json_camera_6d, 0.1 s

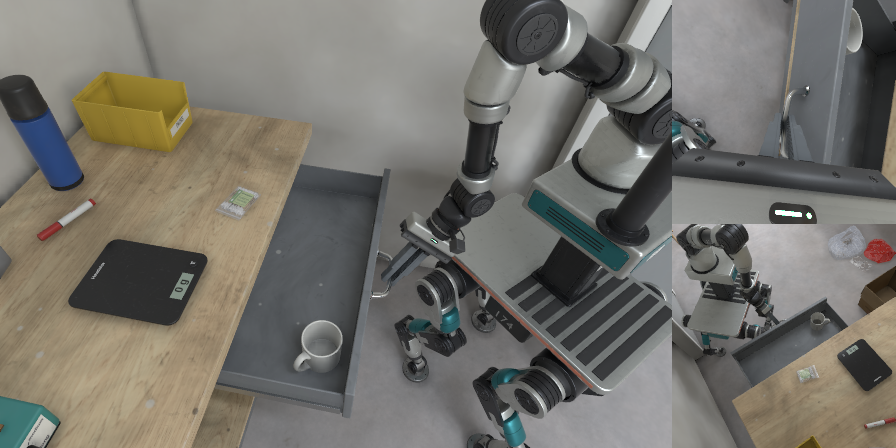R 127 126 1033, -56 68 47, -83 -49 -28, 12. Camera 887, 3 -68 -73
{"arm": {"position": [0.127, 0.126, 1.033], "rotation": [-0.042, 0.544, -0.838, -0.825, -0.491, -0.278], "gripper": 0.012}}

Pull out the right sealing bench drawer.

{"arm": {"position": [0.189, 0.137, 1.031], "rotation": [-0.071, 0.546, -0.835, -0.901, -0.394, -0.181], "gripper": 0.000}}
